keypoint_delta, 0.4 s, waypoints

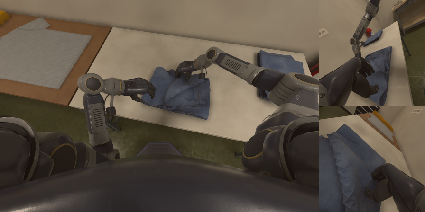R 137 611 456, -3 100 1, -94 -3 33, 25, tips 15 26 124, 21 70 126, 4 63 125, -12 63 122, -28 90 109. L -60 494 259, 25 97 8, -91 26 -31, 36, tips 15 -21 124, 21 -73 126, 4 -72 125, -13 -73 122, -28 -75 109. Base. Head 0 66. Camera 1458, 0 91 40, 100 0 0

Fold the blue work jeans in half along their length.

R507502498490499504511500497t500505501i500491500m500492500r500492500l500500500 L500501500505498502497500499t500500500m500500500r500500500 B500500500
